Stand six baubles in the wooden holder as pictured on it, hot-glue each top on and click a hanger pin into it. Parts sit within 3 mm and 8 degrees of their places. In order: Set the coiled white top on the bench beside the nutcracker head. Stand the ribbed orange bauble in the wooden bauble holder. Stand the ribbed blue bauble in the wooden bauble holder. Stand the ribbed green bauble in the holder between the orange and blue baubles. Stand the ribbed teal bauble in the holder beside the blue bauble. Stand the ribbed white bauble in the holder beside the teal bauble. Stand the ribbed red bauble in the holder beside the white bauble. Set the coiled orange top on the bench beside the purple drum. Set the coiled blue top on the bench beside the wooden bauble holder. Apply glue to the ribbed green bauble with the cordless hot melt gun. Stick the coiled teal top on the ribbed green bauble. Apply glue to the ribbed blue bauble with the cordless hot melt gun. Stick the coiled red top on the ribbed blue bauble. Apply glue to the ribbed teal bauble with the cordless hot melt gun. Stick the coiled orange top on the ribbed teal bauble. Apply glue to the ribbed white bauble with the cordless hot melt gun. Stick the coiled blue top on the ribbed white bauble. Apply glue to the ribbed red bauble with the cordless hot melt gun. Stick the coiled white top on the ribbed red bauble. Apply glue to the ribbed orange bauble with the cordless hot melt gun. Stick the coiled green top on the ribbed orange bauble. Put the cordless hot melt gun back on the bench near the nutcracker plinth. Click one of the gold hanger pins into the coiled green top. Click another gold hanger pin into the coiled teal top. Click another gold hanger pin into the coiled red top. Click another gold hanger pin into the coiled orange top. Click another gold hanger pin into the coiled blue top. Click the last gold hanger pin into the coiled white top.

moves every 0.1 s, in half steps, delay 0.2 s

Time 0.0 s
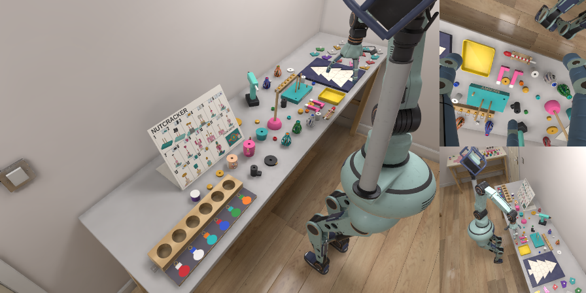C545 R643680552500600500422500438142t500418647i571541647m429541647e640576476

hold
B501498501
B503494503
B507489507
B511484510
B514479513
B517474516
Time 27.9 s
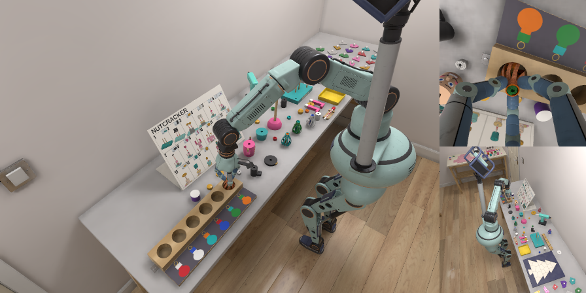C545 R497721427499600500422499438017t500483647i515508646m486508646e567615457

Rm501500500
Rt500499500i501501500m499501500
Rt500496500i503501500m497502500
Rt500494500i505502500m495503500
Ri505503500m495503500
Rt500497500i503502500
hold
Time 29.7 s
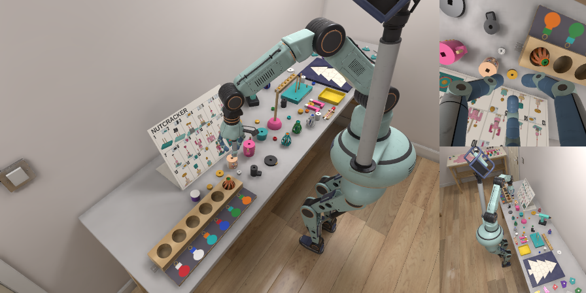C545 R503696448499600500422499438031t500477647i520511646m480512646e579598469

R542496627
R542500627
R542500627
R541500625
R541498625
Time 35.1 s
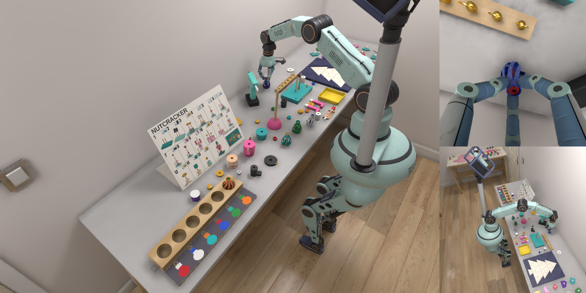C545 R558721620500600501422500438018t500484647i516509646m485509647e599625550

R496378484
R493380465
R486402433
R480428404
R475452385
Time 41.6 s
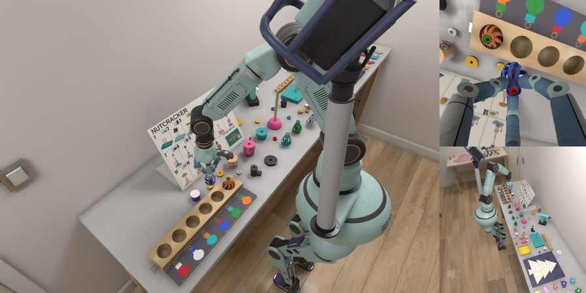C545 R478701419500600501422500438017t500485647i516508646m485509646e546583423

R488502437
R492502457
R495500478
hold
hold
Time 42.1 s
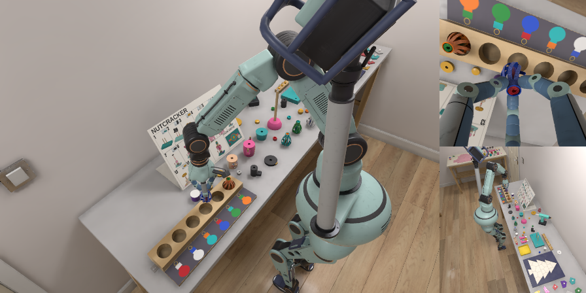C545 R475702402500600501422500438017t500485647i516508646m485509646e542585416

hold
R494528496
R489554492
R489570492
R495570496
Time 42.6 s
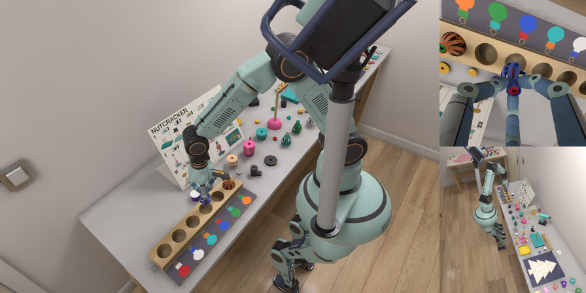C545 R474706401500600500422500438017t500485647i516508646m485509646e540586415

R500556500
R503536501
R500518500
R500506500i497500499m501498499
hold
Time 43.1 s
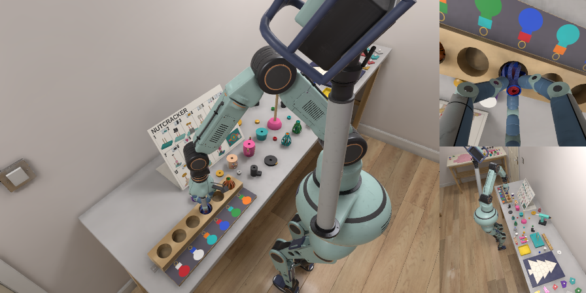C545 R473720400500600500422500438017t500485647i516508646m485509646e531593414

hold
Ri499499499
Rt500501500i500499500m501500500
Rt500499500i501500500m499501500
Rt500497500i503502500m497502500
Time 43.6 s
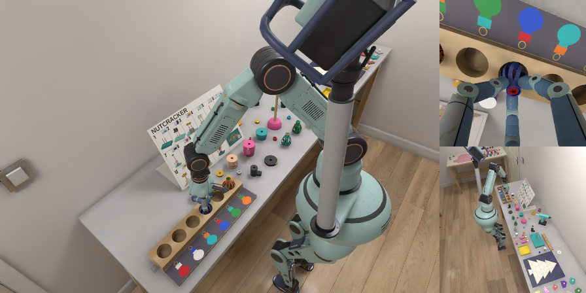C545 R473721400500600500422500438017t500485646i515509646m485508646e531593414

Rt500494500i505503500m496503500
Rt500493500i505503500m496503500
Ri503501501
hold
hold
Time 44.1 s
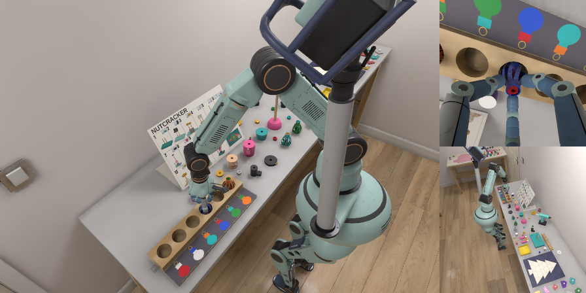C545 R473720400500600500422500438029t500478647i520512646m481511646e531593414

hold
R501466502
R506434508500502500500
R532426533500506500500
R561436563500510500500
R580462583500512500500
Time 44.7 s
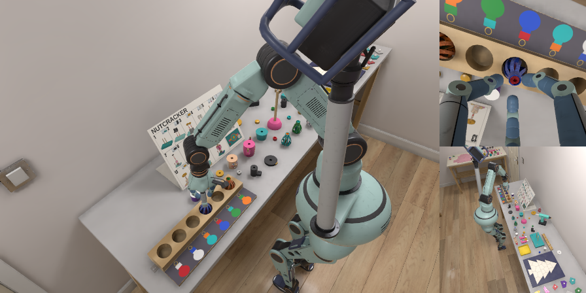C545 R475711402500600500421500438031t500476647i520511647m480512646e535590415

R589486591499512498500
R593500594501512497500
R594506596502512499500
R594508596502512499500
R594510596501512497500
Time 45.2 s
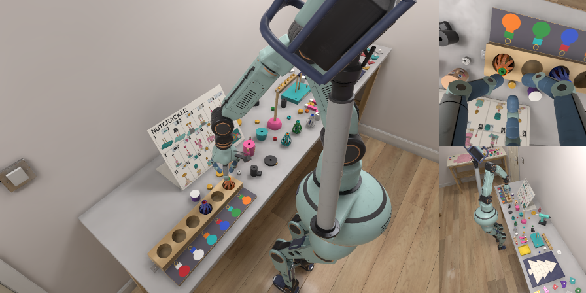C545 R497705425499600500415499447031t500476647i520511647m480512646e555578424

R594510596501512497500
R591510595502512499500
R594510596502514499500
R595510598502514499500
R595508598504512498500
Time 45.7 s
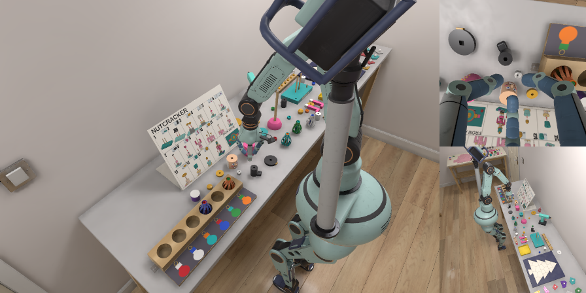C545 R522707451499600499409499458031t500476647i520511647m480512646e568574430

R594510596503512496500
R594510596501512497500
R593510599501512497500
R594510600504512498500
R596510599504512498500
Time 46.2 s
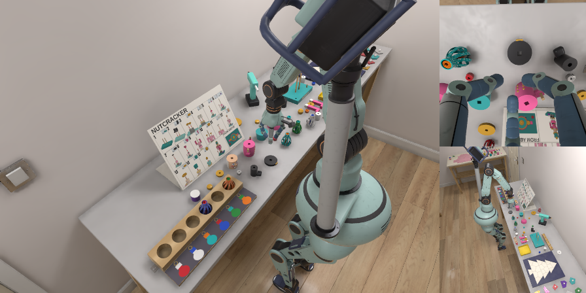C545 R547709477499600499405499468031t500476647i520511647m480512646e573574436

R594510596501512497500
R595510598501512497500
R587510591501512497500
R580508583501510497500
R563508567504508498500
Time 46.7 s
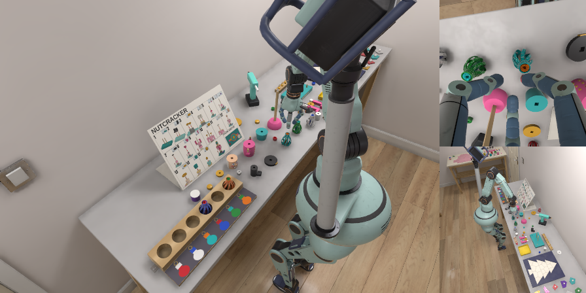C545 R572712503499600500402499479031t500476647i520511647m480512646e577578450

R544506547504506498500
R521504523
R506502508
hold
R500500500
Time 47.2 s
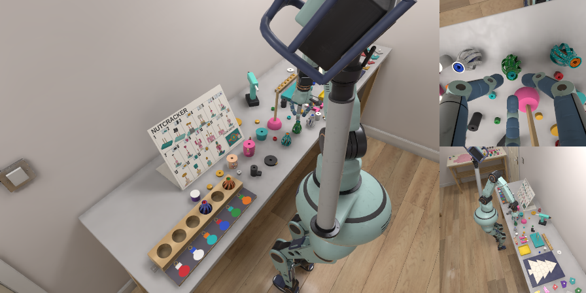C545 R584713516500600500401500485031t500476647i520511647m480512646e581583461

R500504500
R502524499
R502546499
R502548499
R500536500
R500520500500500500500
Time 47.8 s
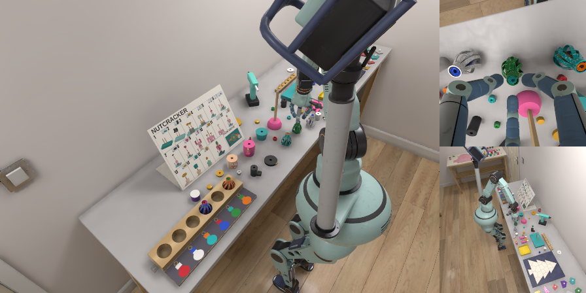C545 R585717516500600501401501485031t500476647i520511647m480512646e581585465

hold
hold
hold
Rt500505500i495498500m504498500
hold
Rt500505500i495498500m504498500
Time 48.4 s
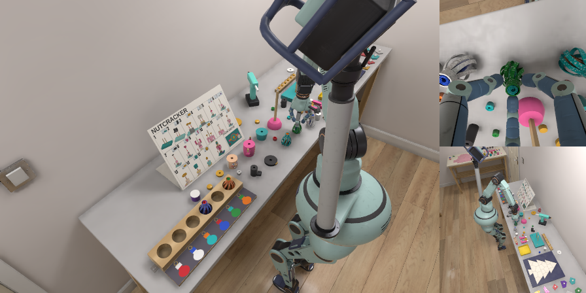C545 R585723516500600501401500485031t500477647i520511647m480512646e581587468

Rt500505500i495497500m504498500
Rt500505500i495497500m504498500
Rt500505500i495497500m504497500
Rt500502499i496498498m503498499
Rm503498498
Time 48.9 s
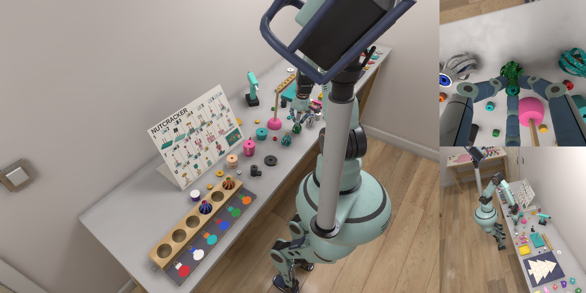C545 R585723516500600501401500485018t500483647i514509647m484509647e581587468

hold
Ri497498498
hold
hold
R499470498
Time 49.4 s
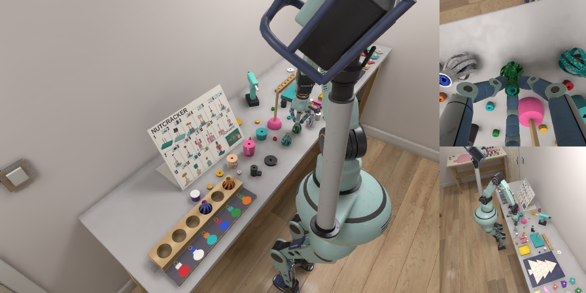C545 R585723516500600501401500485017t500483647i514508647m485508647e581587468

R495438494
R477416478500498500500
R456414457500496500500
R437430438500496500500
R425450424498496501500
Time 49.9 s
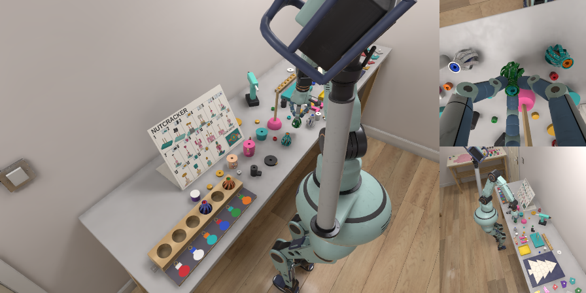C545 R581709513500600501401501484017t500483647i514508647m485508647e581581459

R418468418498496501500
R413480414498496501500
R413490412498496501500
R409496409498496501500
R411498413498496501500
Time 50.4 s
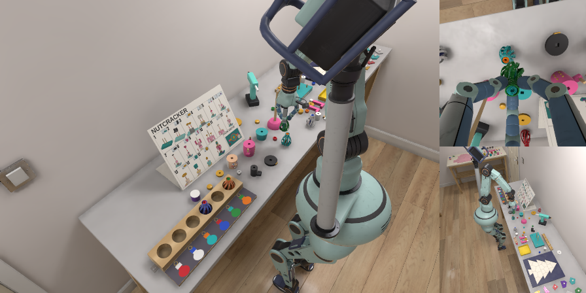C545 R563699494501600501402501480017t500484647i514508647m485508647e579573435

R410498411496496502500
R412498410497496504500
R412500410499496503500
R412498410498496501500
R410498411496494502500
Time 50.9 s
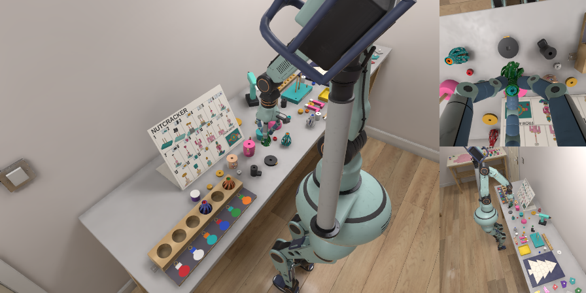C545 R539698469501600501403501477017t500484647i514508647m485508647e580572426

R410498411
R411498413496496502500
R410498411498496501500
R412500410498496501500
R410500411497496504500i498498499m502500499
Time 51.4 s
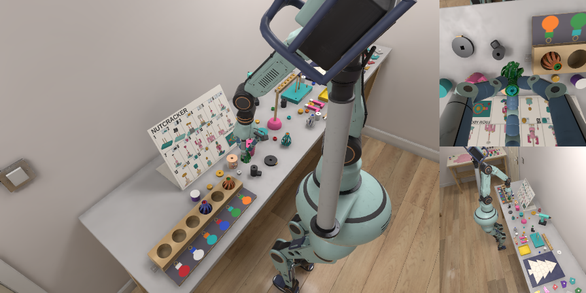C545 R515697445501600501404501473017t500484647i514508647m485508646e574573426

R410500411497496504500
R420508417498496501500
R430516428498496501500
R450526449
R469532471498498501500
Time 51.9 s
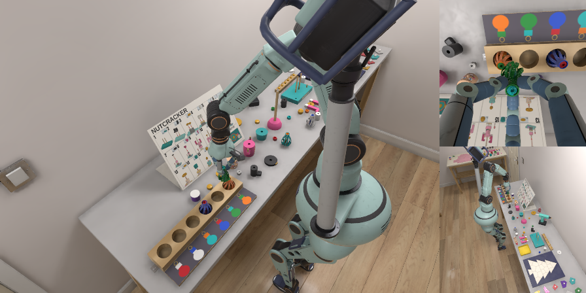C545 R491697420500600501405501469017t500484647i514508647m485509646e558577423

R486522487
hold
hold
hold
R501528502
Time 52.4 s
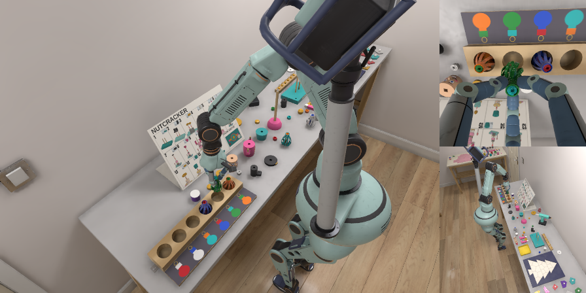C545 R485702414500600500405500468017t500484647i514508647m485509646e549581421

R501556502t500503499i498499499m502498499
R500570500
R500568500
R500554500
R502538499
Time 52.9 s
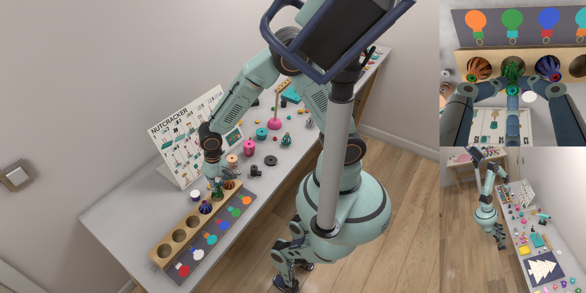C545 R485714414500600500405500468017t500484647i514508647m485509646e543584421

R502520499
hold
hold
Rt500501499i498499499m501499499
Ri499500500m501500500
Rt500499500i501501500m499501500
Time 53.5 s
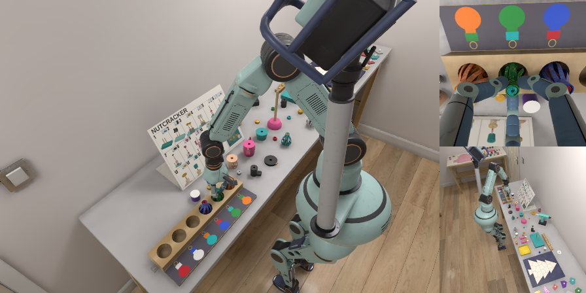C545 R485721414500600500405500468017t500484646i514508647m485509646e537588421

Rt500497500i503502500m497502500
Rt500495500i505502500m495502500
Rt500493500i506503500m495503500
Rt500495500i504502500m497501500
hold
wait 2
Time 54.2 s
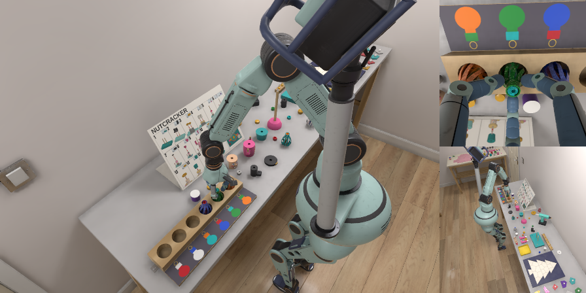C545 R485721414500600500405500468029t500478646i519511647m480512646e537588421

R501466502
R506434508
R534428532
R564440559
R583464579
R592488588
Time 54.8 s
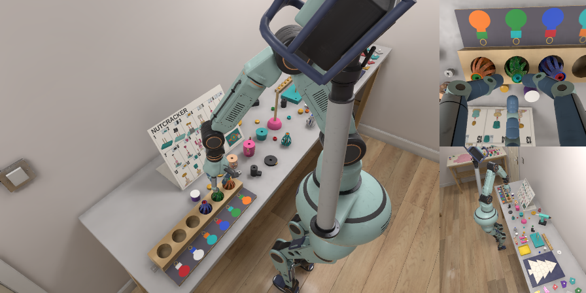C545 R486712415500600500405500468031t500476646i520512647m480511646e546582422

R594502591
R595508593
R596512592
R596514590
R596514592
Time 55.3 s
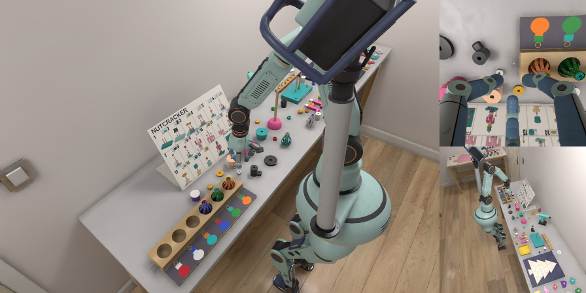C545 R512706441499600500405499468031t500476646i520512647m480511646e565575428

R596512590
R598514591
R597514594
R597514594
R596512592
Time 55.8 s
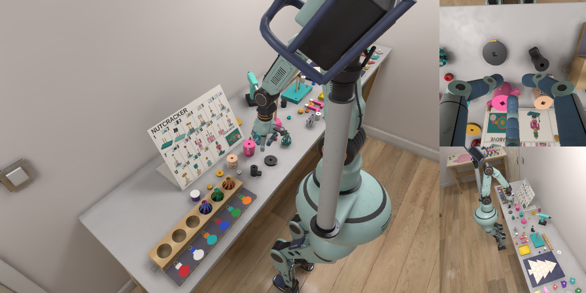C545 R535709463499600500405499468031t500476646i520512647m480511646e573574432

R591512586
R582512577
R564510559
R545508544
R523504524
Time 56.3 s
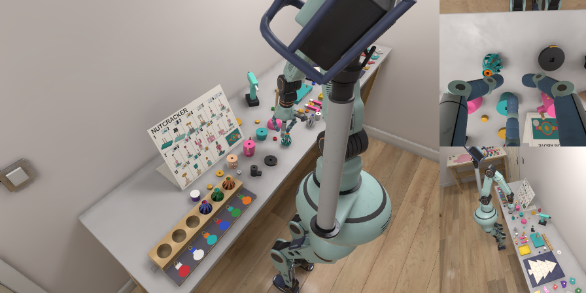C545 R562712489499600500405499468031t500476646i520512647m480511646e575576444

hold
hold
hold
hold
R500526500
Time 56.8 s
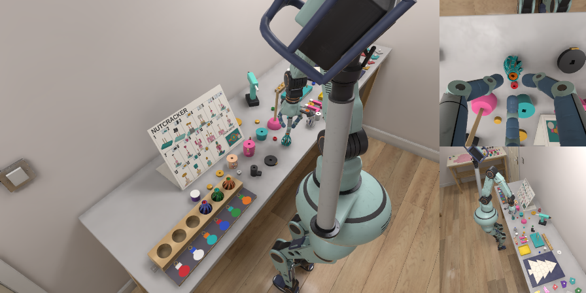C545 R568713495500600500405500468031t500476646i520512647m480511646e576577448

R500550500
R500550500
R500536500
R500518500
R500506500
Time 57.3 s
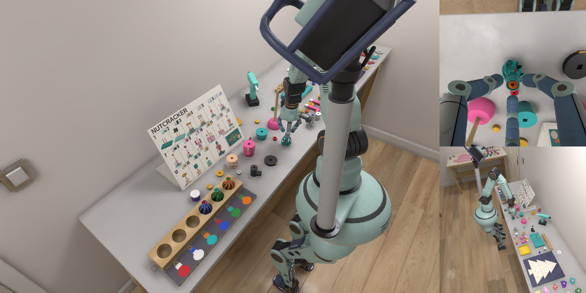C545 R568721495500600500405501468031t500476646i520512647m480511646e574581455

hold
hold
Rt500505500i495497500m504498500
hold
Ri495497500
Rt500505500i495497499m504498500
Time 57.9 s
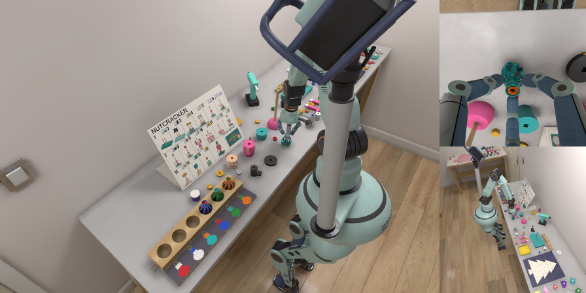C545 R568723495500600501405501468029t500477646i520511647m480511646e573582457

Ri495497499m504498500
Rt500505500i495497500m504498500
Rt500502499i497498499m503499499
R500500500
Rm502498498
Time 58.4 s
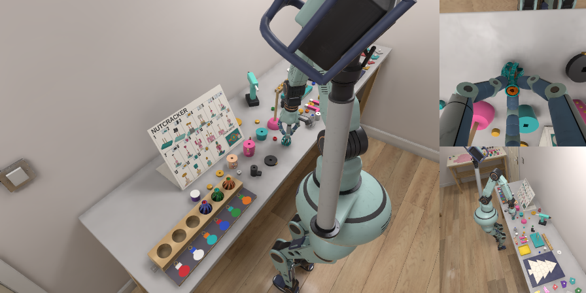C545 R568723495500600501405501468018t500484647i514508648m484509647e573582457

hold
hold
R499468498
R492434493
R473414473
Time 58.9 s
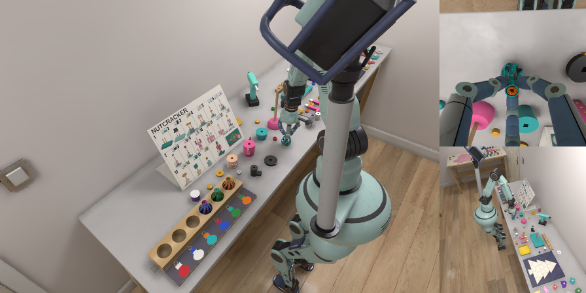C545 R568723495500600500405501468018t500483647i514508647m484508646e573582457

R452414450
R431428432
R418450418
R412472410
R408484408
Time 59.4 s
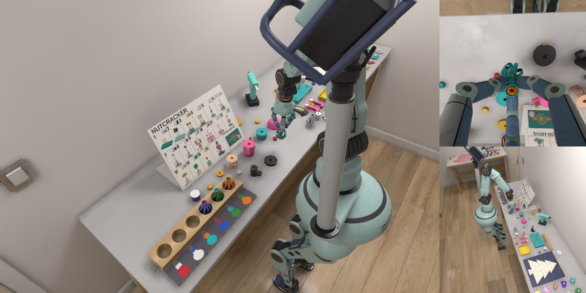C545 R558703485501600501405501468017t500483647i513508647m484508646e578573433

R407492406
R405496407
R405498407
R407498406
R407498406
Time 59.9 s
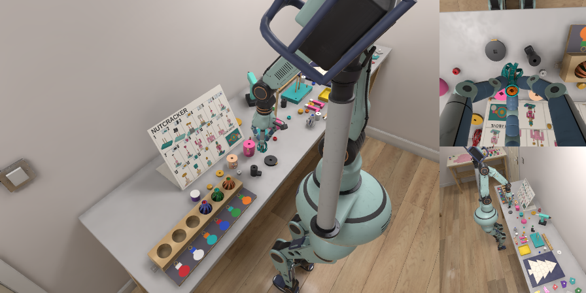C545 R534698460501600502405501468017t500483647i513508647m484508646e581571425

R407498406m502500499
R405498407
R405500407
R406500404
R405498402
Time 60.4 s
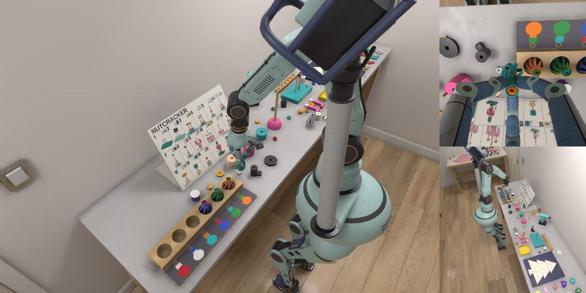C545 R509697435501600502405501468017t500483646i513508647m484509646e570573426

R407498406
R407500406
R405500407
R405500407
R414508411
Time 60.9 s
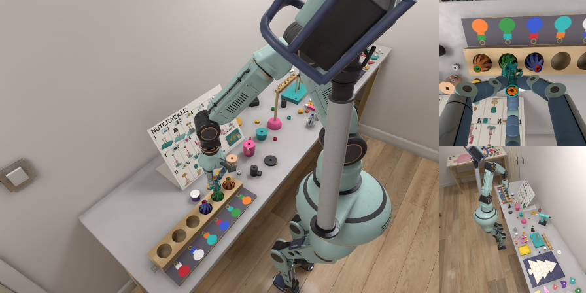C545 R484696409501600501405501468017t500483646i513508647m485509646e551580419

R424516422
R445526445
R468532469
R486522487
hold
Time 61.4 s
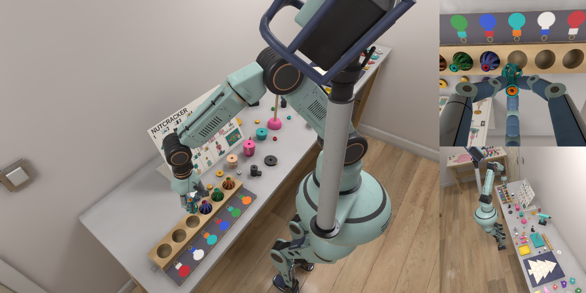C545 R463700387501600501405501468017t500483646i513508647m485509646e534591409

hold
hold
R499528498
R501556497
R499570498
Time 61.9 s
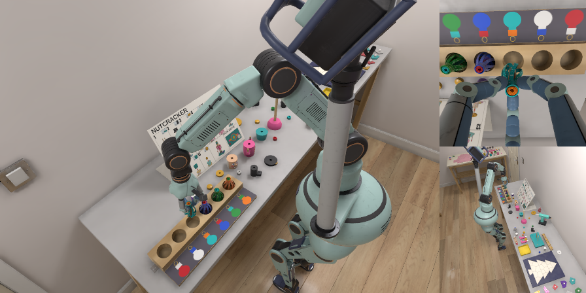C545 R462702386500600500405500468017t500483646i513508647m485509646e532592408

R500570500
R501556502
R500538500
R500518500
hold
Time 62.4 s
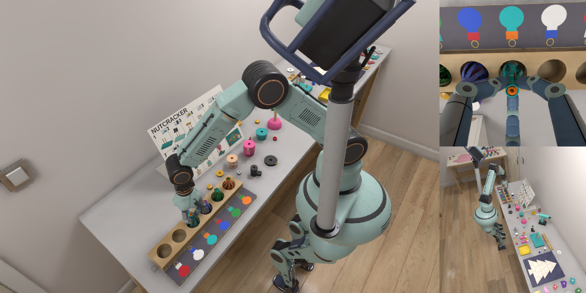C545 R462718386500600500405500468017t500483646i513508647m485509646e525599406

R502500499
hold
hold
hold
Rt500501500i499499499m501499500
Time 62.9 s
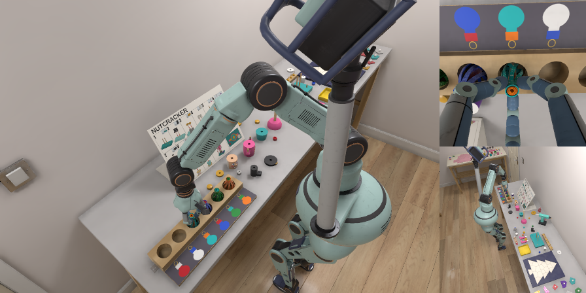C545 R462721386500600500405500468017t500483646i513508647m485509646e524600406

Rt500499500i499500500m500500501
Rt500498500i502501500m498501500
Rt500496500i504502500m496502500
Rt500494500i508504500m495503500
Ri506503500m497502500
hold
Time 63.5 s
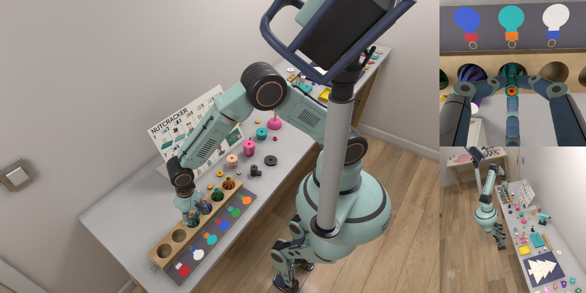C545 R462721386500600500405500468021t500481647i515509647m483510646e524600406

Ri501501500
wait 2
R501466502
R506434508
R532424533499504498500
R560434561498506496500
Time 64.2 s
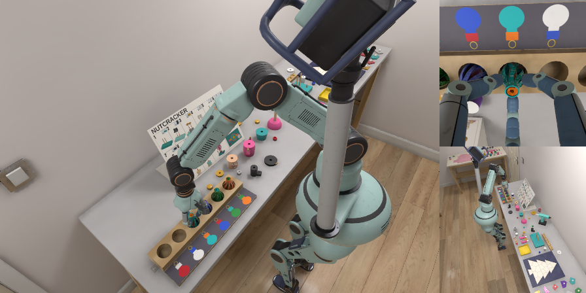C545 R462720386500600500405500468031t500476647i520512647m480512646e525599406

R582454582498506496500
R593476590498506496500
R594492591500506496500
R596500592500506496500
R597504594500506496500
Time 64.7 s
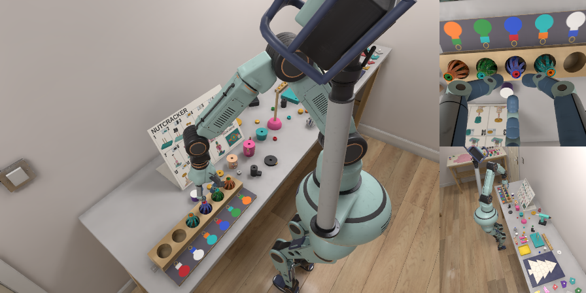C545 R476704400501600499404501472031t500476647i520512647m480512646e543584417

R596504595500506496500
R597504594498506496500
R596504592499506498500
R597504594501508497500
R597504594501508497500
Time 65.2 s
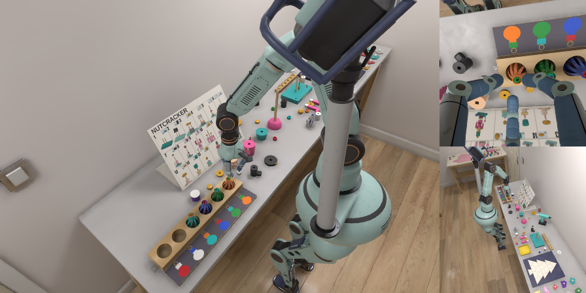C545 R504704428504600497403503478031t500476647i520512647m480512646e560577426

R595504593500506500500
R597504594500506500500
R597504594502506499500
R598504596504506498500
R597504594504506498500
